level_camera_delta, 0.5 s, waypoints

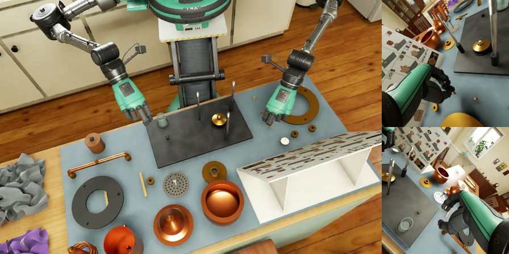R -203 755 504, 7 99 -12, 55 -14 -82, 30, tips 15 24 124, 23 70 125, 6 70 125, -10 40 66, -21 39 60. L 224 850 540, 0 100 0, 55 0 84, 11, tips 15 -33 125, 24 -60 125, 6 -58 125, -10 -41 57, -21 -41 51. Base. Camera 929, -6 85 52, 100 7 0

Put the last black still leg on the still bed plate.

R500500500500500500499t500499500i500500500m500500500r500500500l500500500 L423406511501514500489t500488496i499505498m500507497r500498499l500500500
